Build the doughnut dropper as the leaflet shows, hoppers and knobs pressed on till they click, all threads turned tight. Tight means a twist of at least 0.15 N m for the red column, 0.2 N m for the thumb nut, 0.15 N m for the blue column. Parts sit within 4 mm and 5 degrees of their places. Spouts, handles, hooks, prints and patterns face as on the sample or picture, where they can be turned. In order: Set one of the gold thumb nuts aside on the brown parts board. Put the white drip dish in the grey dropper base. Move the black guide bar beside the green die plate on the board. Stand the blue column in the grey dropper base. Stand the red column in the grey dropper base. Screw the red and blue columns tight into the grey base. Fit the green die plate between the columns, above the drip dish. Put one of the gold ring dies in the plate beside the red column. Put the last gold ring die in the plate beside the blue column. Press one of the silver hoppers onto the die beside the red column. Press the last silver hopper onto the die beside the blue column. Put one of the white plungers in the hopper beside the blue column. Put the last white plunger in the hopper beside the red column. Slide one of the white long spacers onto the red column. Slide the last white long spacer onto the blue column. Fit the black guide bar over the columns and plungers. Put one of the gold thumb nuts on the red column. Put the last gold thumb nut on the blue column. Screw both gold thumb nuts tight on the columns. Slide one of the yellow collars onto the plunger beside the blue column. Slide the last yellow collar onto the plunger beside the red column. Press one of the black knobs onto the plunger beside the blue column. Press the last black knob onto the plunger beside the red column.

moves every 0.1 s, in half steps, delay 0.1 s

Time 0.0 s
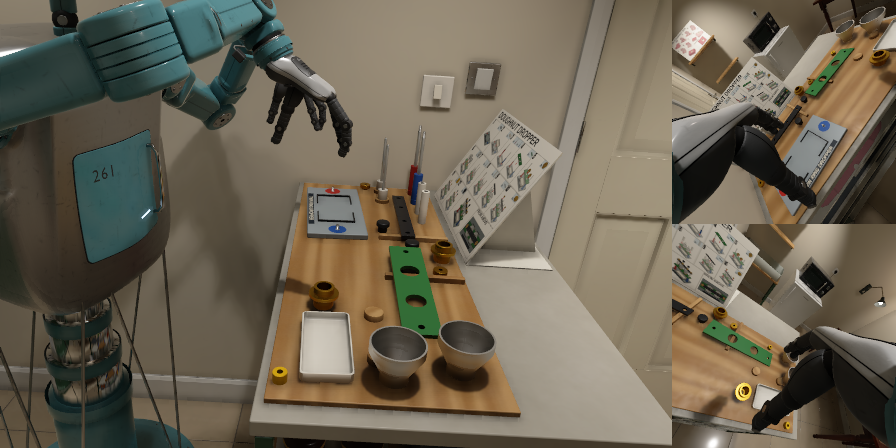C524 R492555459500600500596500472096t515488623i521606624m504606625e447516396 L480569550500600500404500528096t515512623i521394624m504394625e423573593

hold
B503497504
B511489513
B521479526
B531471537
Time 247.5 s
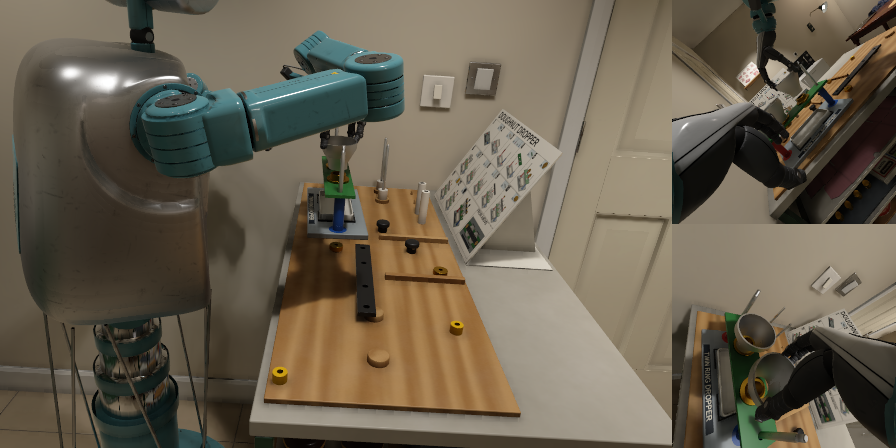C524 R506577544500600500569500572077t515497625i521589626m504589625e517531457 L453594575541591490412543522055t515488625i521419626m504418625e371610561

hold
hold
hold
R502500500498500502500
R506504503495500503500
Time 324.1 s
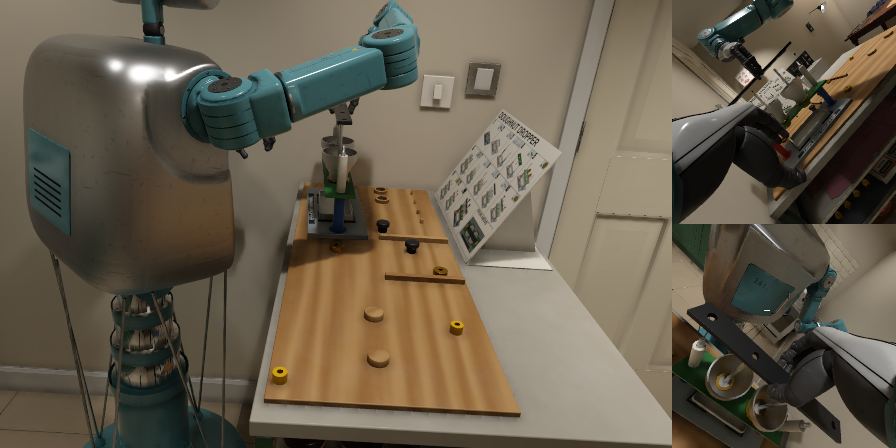C524 R506560555500600501400500493026t515525624i521566625m505566626e526524492 L454595575541591490412542522055t515488625i521419626m504418625e367613574

R502502498504496501500
hold
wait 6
R500502500
R500504500500502502500
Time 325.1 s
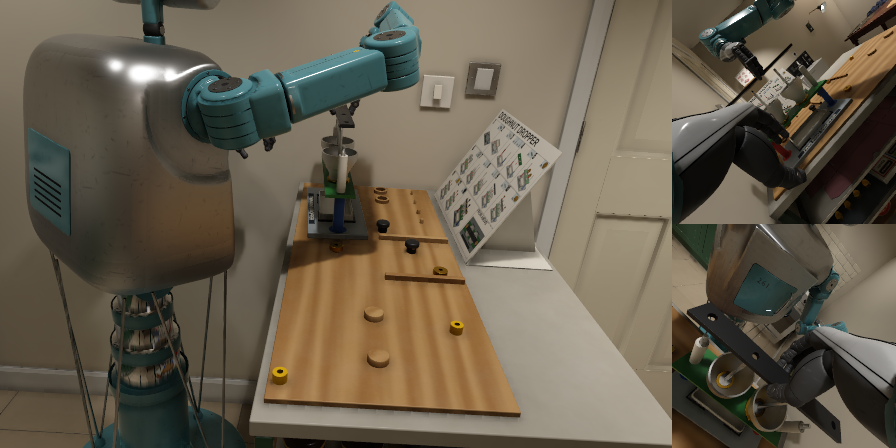C524 R506561555500600503400500491026t515525624i521566625m505566626e526524491 L454595575541591490412542522055t515488625i521419626m504418625e367613574

R502508500
R502510500
R500510500
R498510500m500485493
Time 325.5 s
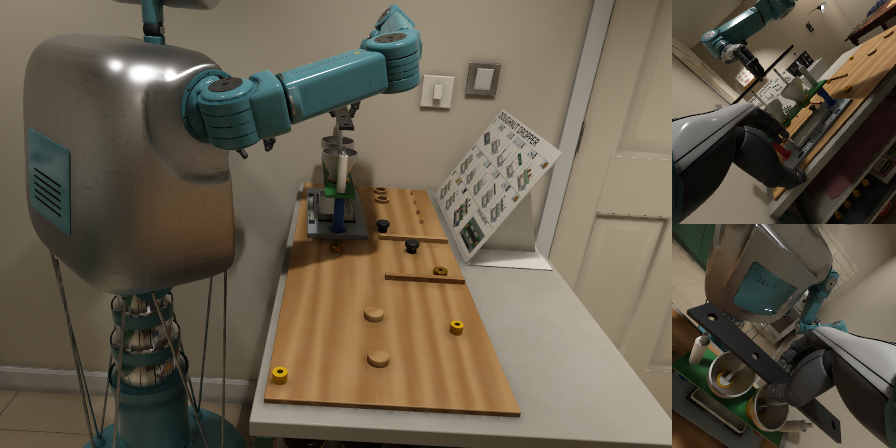C524 R506562555499600503400499492026t515525624i521566625m505566626e527525491 L454595575541591490412542522055t515488625i521419626m504418625e367613574

R498510500
R500510500
R500510500
R500510500
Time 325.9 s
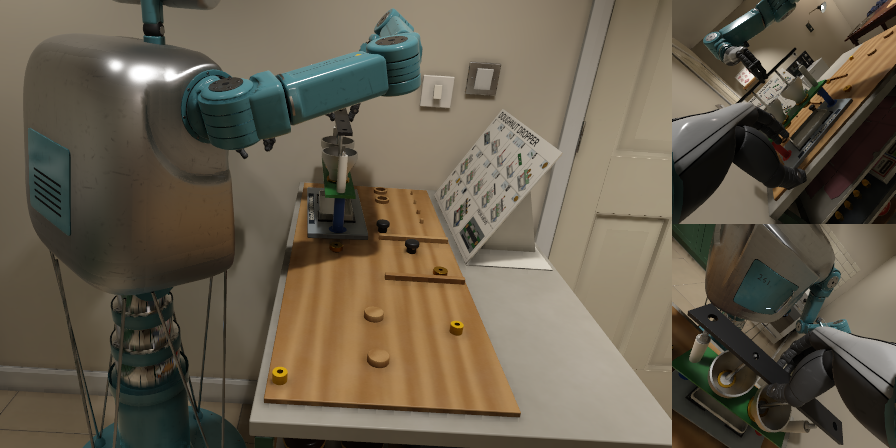C524 R506565555499600503400499492026t515525624i521566625m504566625e527527490 L454595575541591490412542522055t515488625i521419626m504418625e367613574

R500510500
R500510500
R500510500
R500510500
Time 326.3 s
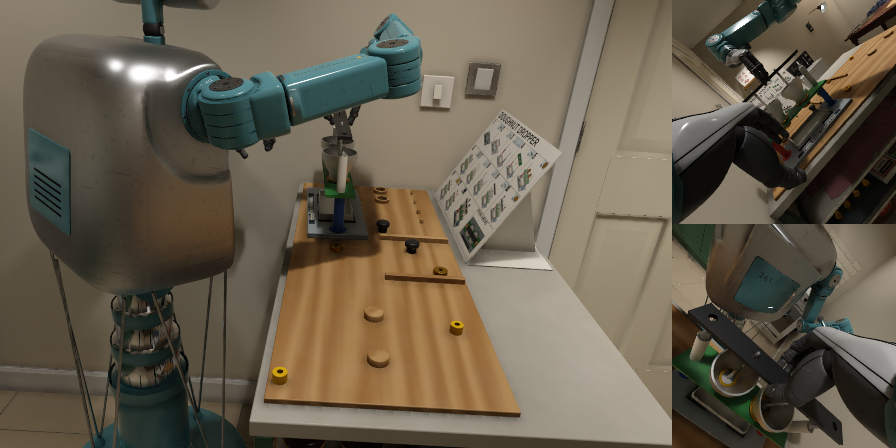C524 R506567555499600503400499492026t515525624i521566625m504566625e528528490 L454595575541591490412542522055t515488625i521419626m504418625e367613574

R500510500
R500510500
R500510500
R500510500
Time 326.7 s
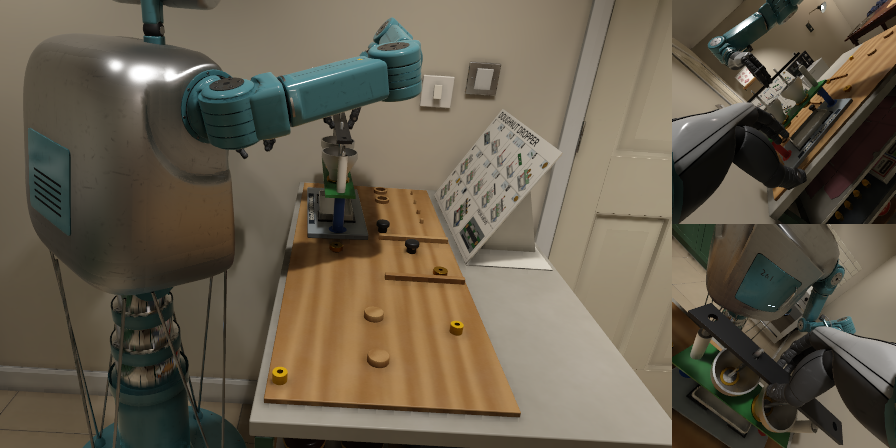C524 R506569555499600503400499492026t515525624i521566625m504566625e528529490 L454595575541591490412542522055t515488625i521419626m504418625e367613574

R500510500
R500510500
R500510500
R500510500e501498496
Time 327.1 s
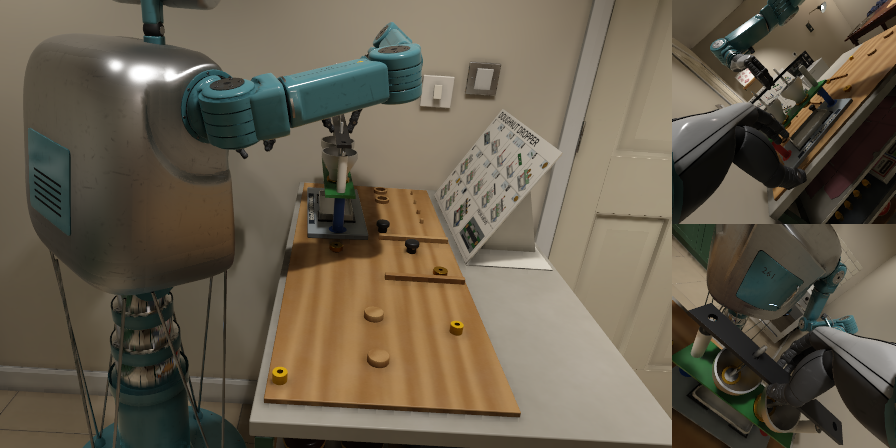C524 R506571555499600503400499492026t515525624i521566625m504566625e528530490 L454595575541591490412542522055t515488625i521419626m504418625e367613574

R500510500
R500510500
R500510500
R500510500
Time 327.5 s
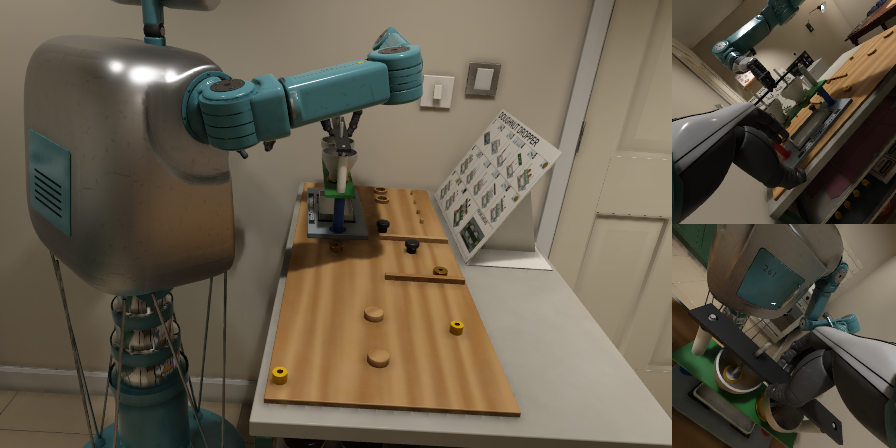C524 R506574555499600503400499492026t515525624i521566625m504566625e529531490 L454595575541591490412542522055t515488625i521419626m504418625e368613574

R500510500
R500510500
R500508500
R500506500
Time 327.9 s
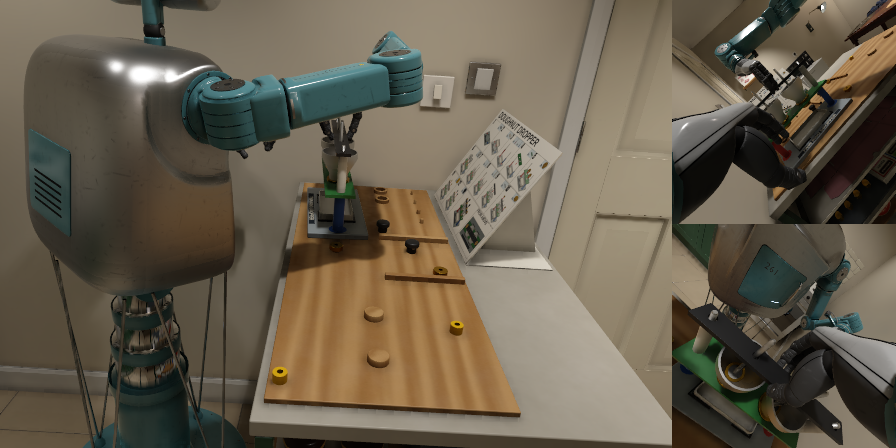C524 R506576555499600503400499492026t515525624i521566625m504566625e529532490 L454595575541591490412542522055t515488625i521419626m504418625e368613574

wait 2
R500500500
hold
Rt503532488
Rt501517496i500491498m500492497
Rt499500500i500499500m500499500
R500498500t500499500i500501500m500501500
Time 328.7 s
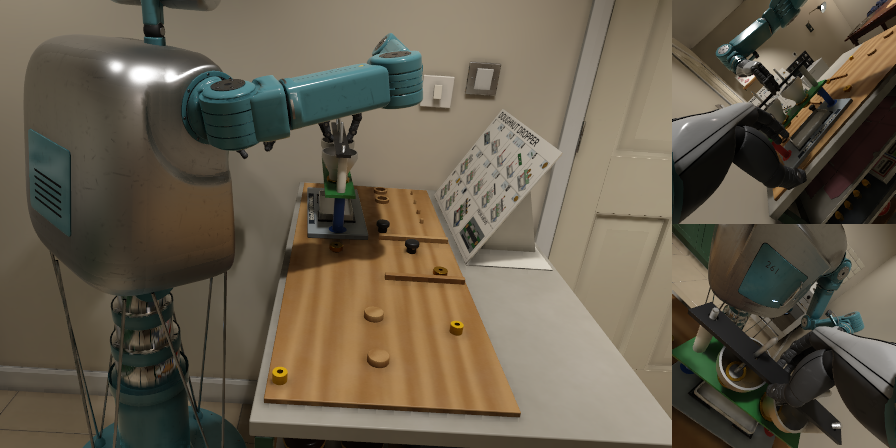C524 R506577555499600503400499492027t515525625i521566625m504566625e529532490 L454595575541591490412542522055t515488625i521419626m504418625e368613574

Rt500499500i500502500m500502500
Rt500499500i500502500m500502500
Rt500498500i500503500m500503500
Rt500493499i500509500m500508499
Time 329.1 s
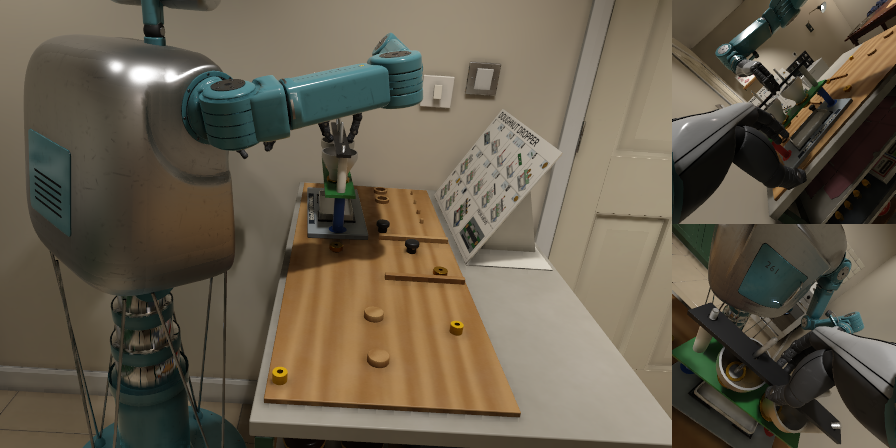C524 R506577555499600503400499492032t515522625i521569625m504568626e529532490 L454595575541591490412542522055t515488625i521419626m504418625e368613574

Rt500494499
Rt500496500i500505500m500506500
Rt500499500
hold
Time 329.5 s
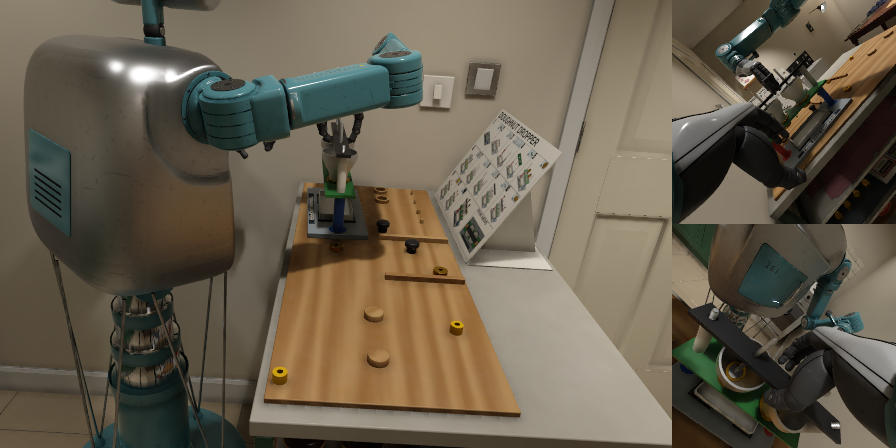C524 R506577555499600503400499492045t515516624i521576625m504576625e529532490 L454595575541591490412542522055t515488625i521419626m504418625e368613574

R500496500t500501500
R500490500
R500478500
R500468500
R500468500
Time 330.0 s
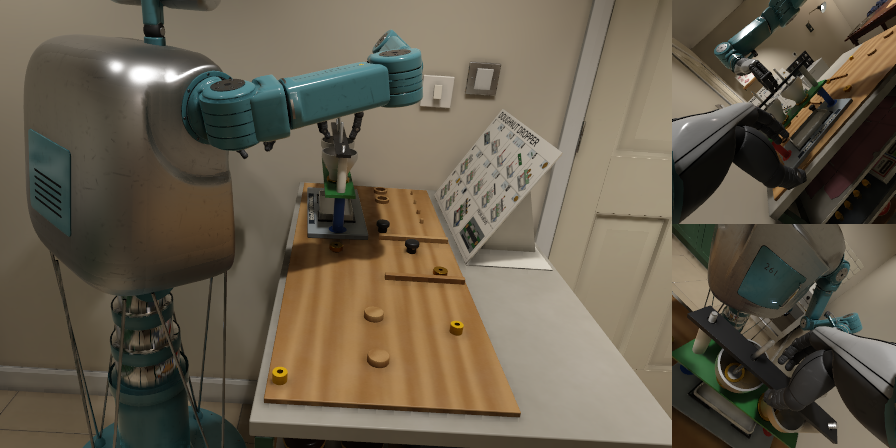C524 R506574555499600503400499492044t515517624i521576625m504576626e529531490 L454595575541591490412542522055t515488625i521419626m504418625e368613574

R500474500
R500484500
hold
hold
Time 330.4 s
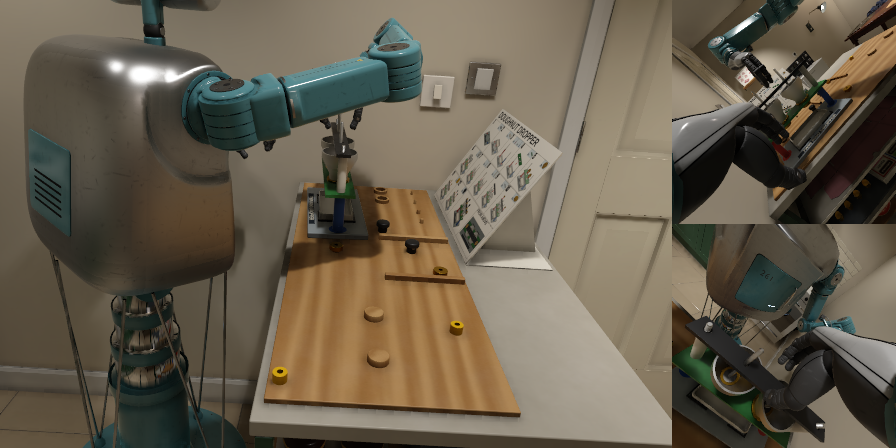C524 R506569555499600503400499492044t515517624i521576625m504576626e528529490 L454595575541591490412542522055t515488625i521419626m504418625e368613574

hold
Re498492498
R500502500 L500502500
Re498490498 Le491490489
Re498490498 Le488484484
